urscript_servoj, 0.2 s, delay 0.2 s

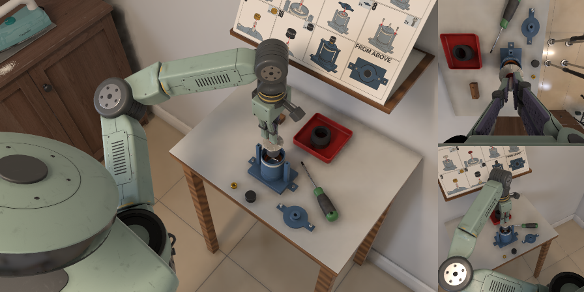R joints -58 108 69 106 66 104 35, 662 5 194, 0 0 -100, -100 0 0, 7. Torso joints 597. Base. Camera 140 -396 1064, 38 45 -81, 66 -74 -10
servoj([-1.0061, 1.8873, 1.2047, 1.8494, 1.1582, 1.8149, 0.6162])
rq_move(240)
set_torso([0.597])
set_base([0.000, 0.000, 0.0000])

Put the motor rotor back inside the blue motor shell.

servoj([-1.0129, 1.8655, 1.2260, 1.8758, 1.1808, 1.7939, 0.6109])
rq_move(255)
set_base([0.000, 0.000, -0.0001])
